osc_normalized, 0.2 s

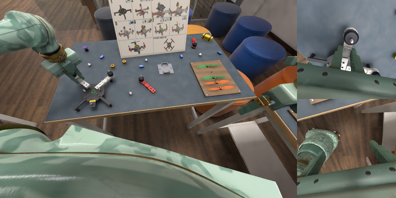R 374 -320 116, -1 0 -100, 37 -93 -1, 110. L 365 406 69, 0 1 -100, 93 -37 0, 19. Base. Head 14 62. Camera 154 16 432, 46 12 -88, 25 -97 0

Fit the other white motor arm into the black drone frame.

[0.000, 0.000, 0.000, 0.000, 0.000, 0.000, -1.00, -0.001, 0.003, -0.018, 0.000, 0.000, 0.000, 0.84, 0.000, 0.000, 0.000, 0.000, 0.000]
